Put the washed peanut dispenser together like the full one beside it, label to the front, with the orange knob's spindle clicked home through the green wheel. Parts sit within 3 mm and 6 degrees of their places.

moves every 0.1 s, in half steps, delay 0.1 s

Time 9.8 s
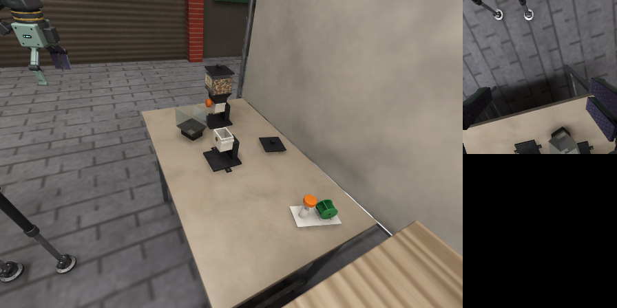C540 R370576416500600500485500599120e291558418

hold
R500494500
R500480500e500482500
R500464500e500464500
R500458500e500456500
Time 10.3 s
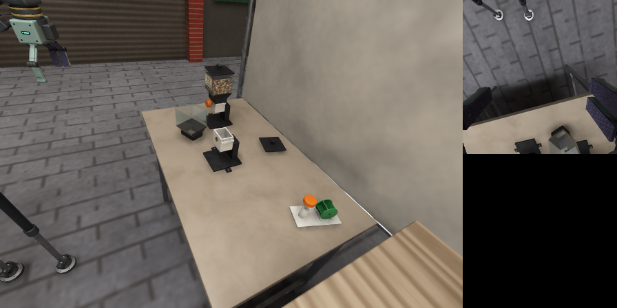C540 R370573416500600500485500599120e291557418

R500460500e500458500
R500470500e498468500
Re498484500
R500498500
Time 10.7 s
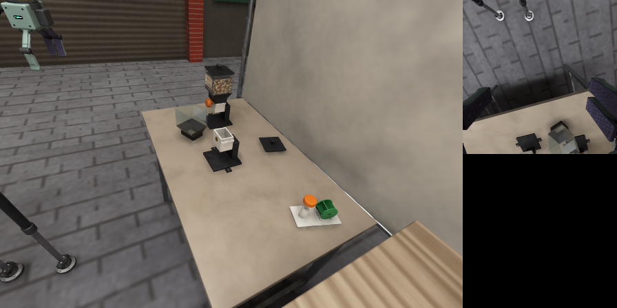C540 R370566416500600500485500599120e291548418

hold
hold
hold
B502499501
B507498503
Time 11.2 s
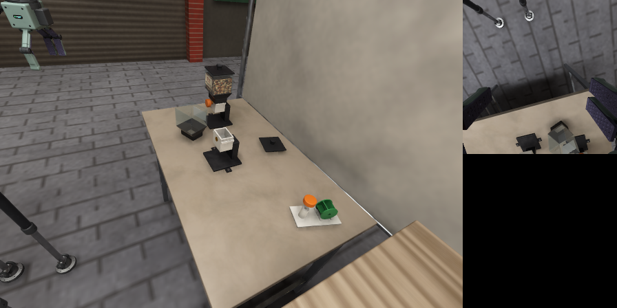C540 R370566416500600500485500599120e291547418

B515496505
B524493508
B532491511
B539489514
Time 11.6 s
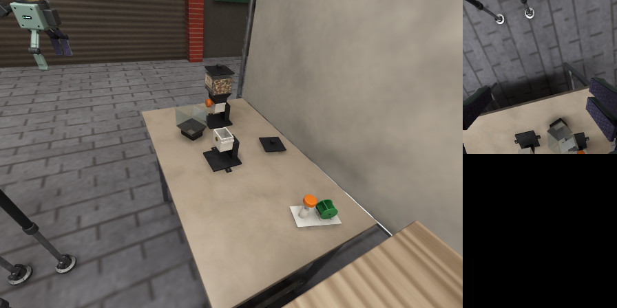C540 R376566417500600500483500599120e296547417

B545487517
B551486519
B557484521
B561483522
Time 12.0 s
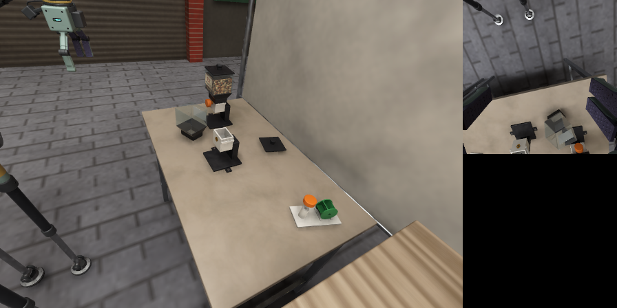C540 R393565419500600500478500598120e311547415

B564482523
B565482523
B566482524
B568482525
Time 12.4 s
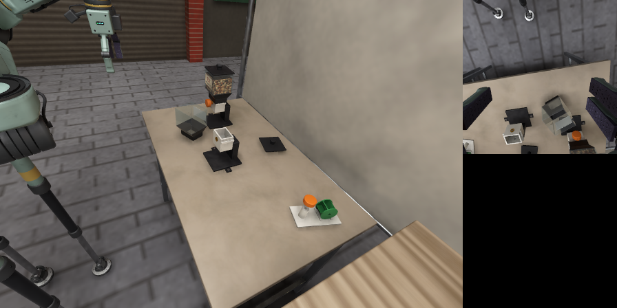C540 R416565424500600500471500596120e335547414

B566482524
B564483523
B563483523
B559484522
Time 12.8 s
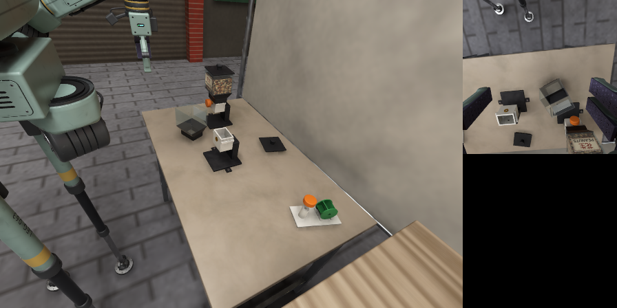C540 R439565431500600500464500593120e359547415

B554485520
B549486518
B542488515
B536490513
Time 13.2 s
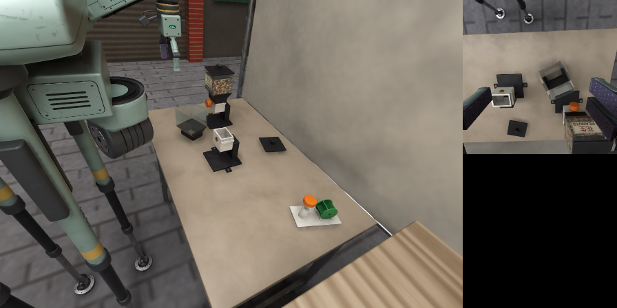C540 R456566437500600500459500591120e379547417

B528492510
B521494508
B513496505
hold
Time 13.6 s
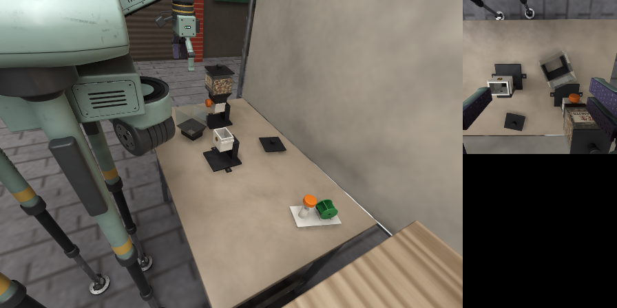C540 R467566442500600500456500590120e390547419

hold
hold
hold
hold
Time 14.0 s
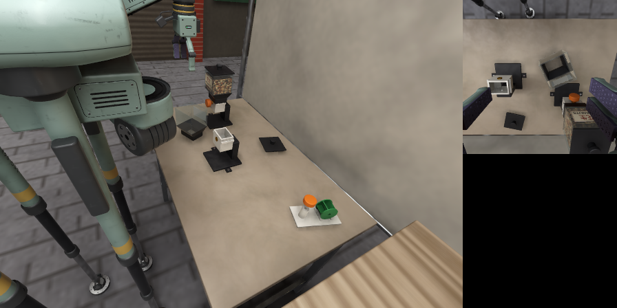C540 R467566442500600500456500590120e391547419

hold
hold
R524510484500502500500
R550522467500504500500
R569532455500504500500
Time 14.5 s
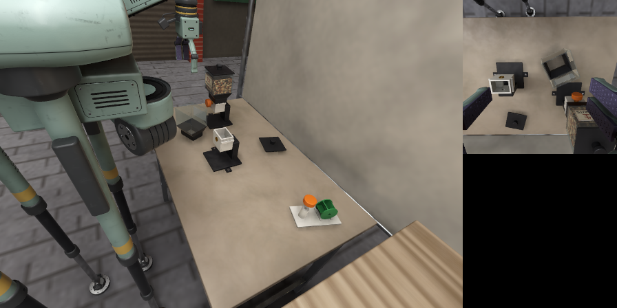C540 R470567439500600500457500590120e391547420

R580536448500506500460
R584536444500506500460e556490544
R584538442500506498460e569500553
R584538442498506498460e575502554
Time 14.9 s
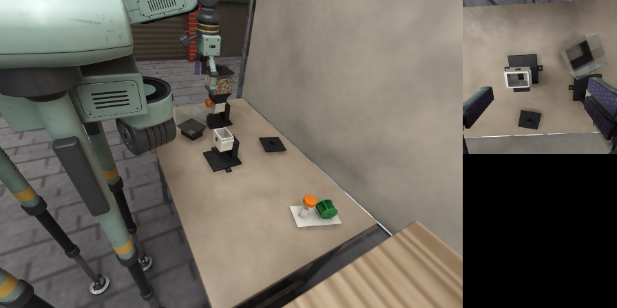C540 R488575428499600501461499592114e401544427

R586538443498506498460e583496549
R586538443500506500460e597504552
R586538443500506498465e602502545
R586538445498506498500
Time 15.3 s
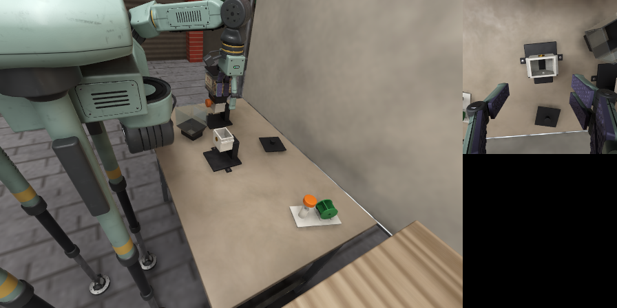C540 R507583415499600500465499594079e420544439

R584536444498506498500e606500527
R588538443500506498500e618514528
R590540443500506498500
R588538443500506498500e618516510
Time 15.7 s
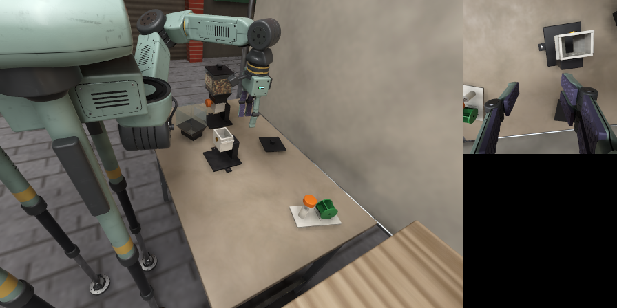C540 R523591405499600500469500595058e444544446

R586536443500506498500e622528505
R586538443498506498500
R586538445500506498500
R588538443500506498500
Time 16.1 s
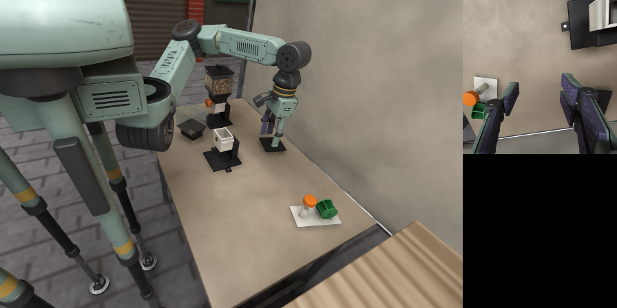C540 R544600391499600500474500597058e470547446

R586538445500506498500
R588540443498506498500
R588538445500506498500
R588538443500506498500
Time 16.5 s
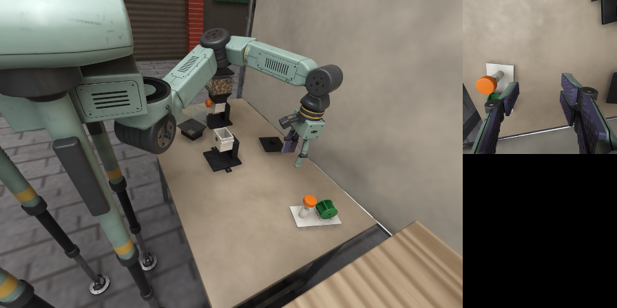C540 R561607380499600500478500597058e493550439

R588538443500506498500
R586538447500506496500
R588538445498506496500
R584536446498504498500
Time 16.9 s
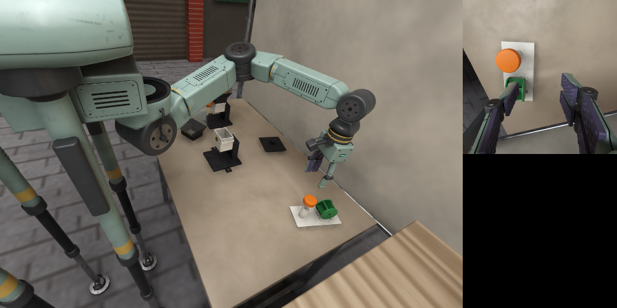C540 R582617366499600500483500599058e513555427

R580536450500504498500
R562532460500504498500
R541524476500504498500
R523514490
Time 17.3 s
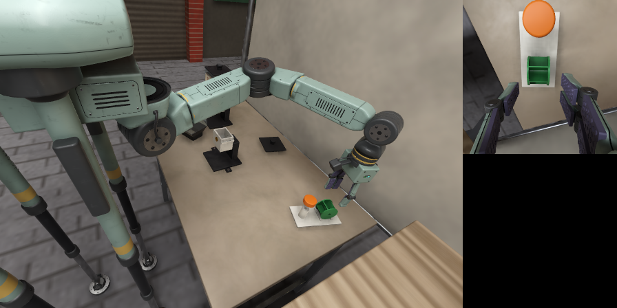C540 R596624357499600500486500599058e526561414

hold
hold
hold
R500500500
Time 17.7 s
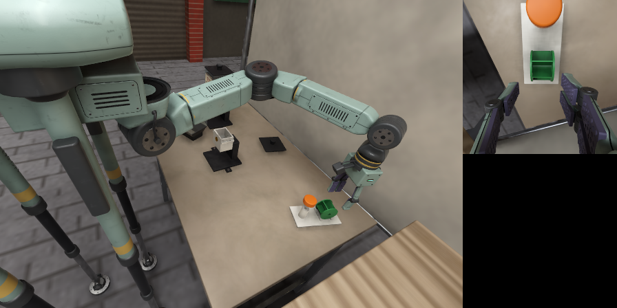C540 R599625356500600500487500599058e528562412

R498502500
R486510501
R476522503
R477530504
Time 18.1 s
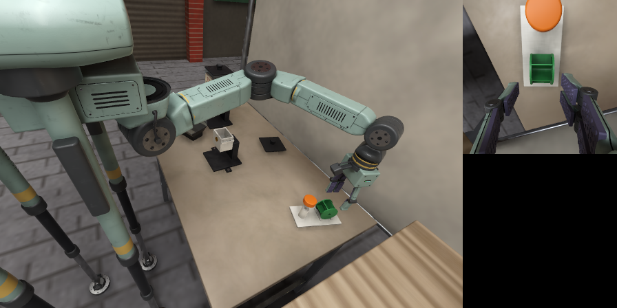C540 R597627356500600500487500599058e528562413

R488534503
R494530499
R498522498
hold
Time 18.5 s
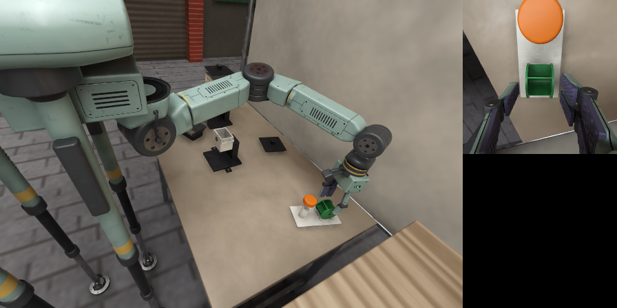C540 R594633356500600500487500599058e526565416

hold
R500500500500500500476
hold
hold
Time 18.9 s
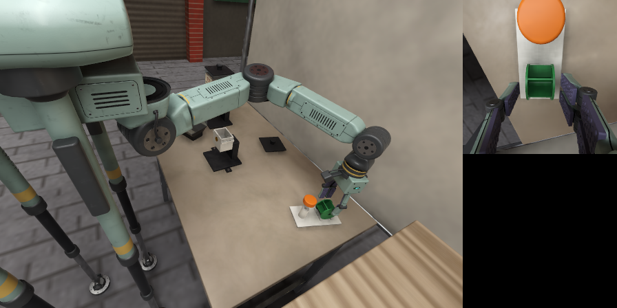C540 R594634356500600500487500599054e526566416

hold
hold
hold
hold
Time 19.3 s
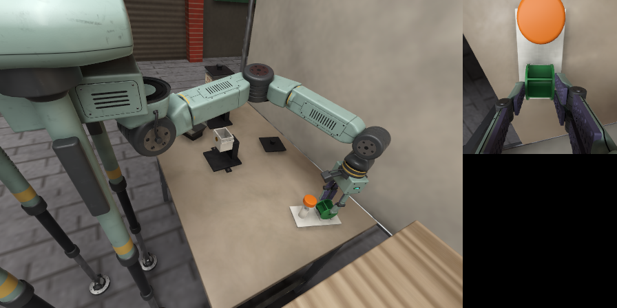C540 R594634356500600500487500599040e526566416

R500500500500500500492
hold
hold
hold
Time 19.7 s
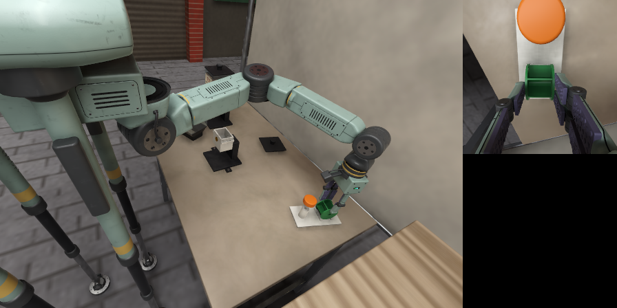C540 R594634356500600500487500599040e526566416

hold
R500472500500494500500
R500440502500488500500
R496414504500474500500
R487402509500460500500
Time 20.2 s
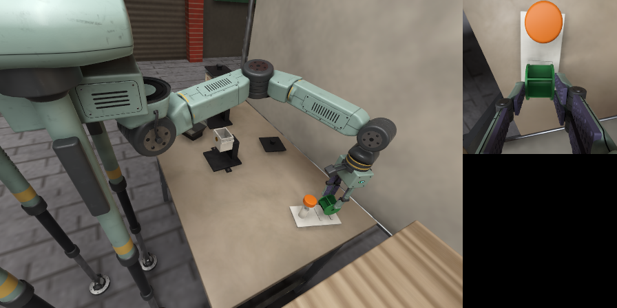C540 R594626356500600500480500598040e526563415

R470400521500454500500e464434516
R450408535500454500500e450442533
R433428547500452502500e442474552
R418450558500450502500e429486565
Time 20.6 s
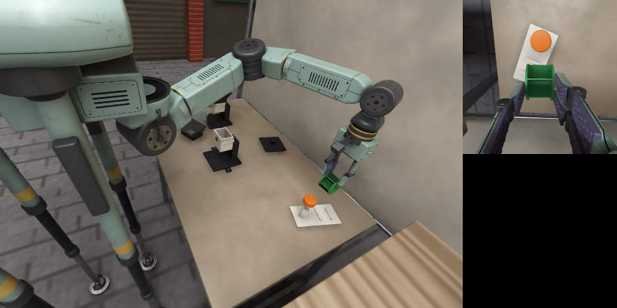C540 R586605362501600500448500585040e518550419

R411472565500452502500
R405484566500452502500e413496567
R405490566500452502500e413514565
R404494568500452502500
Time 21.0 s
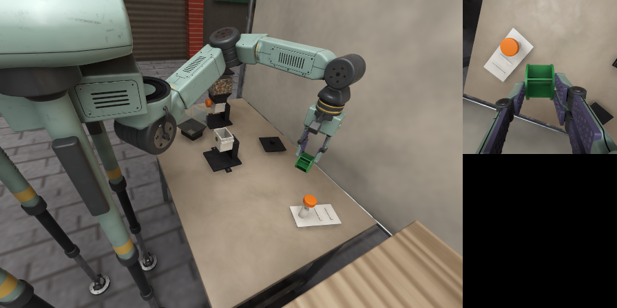C540 R566599375501600500420501560040e501547433

R407494567500452504500
R402492568500452502500
R402492568498452502500
R404492568498450502500
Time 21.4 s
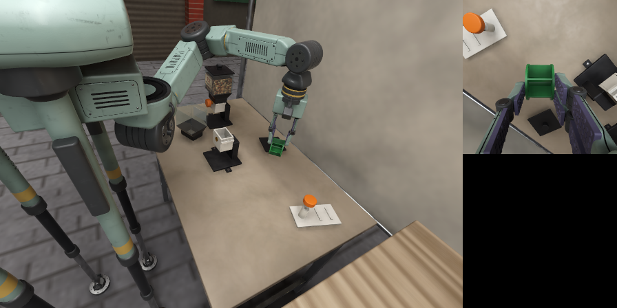C540 R545597390501600500404501528040e477547444

R404492568500450502500
R405492566500454502500
R405492566500454502500
R405494566500452502500
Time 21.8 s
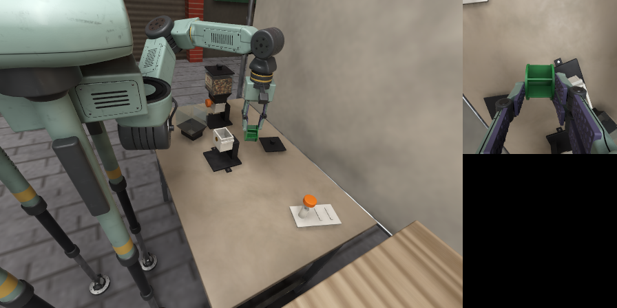C540 R524595404501600500400501492040e449548448

R411498563500454502500
R422504556500458502500e389498464
R441516542500468502500e415492465
R465522525500482502500
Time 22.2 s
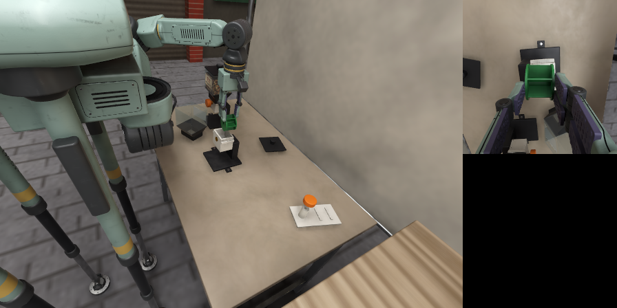C540 R506595417501600500408501460040e422549442

R485516512500492500500
hold
hold
hold
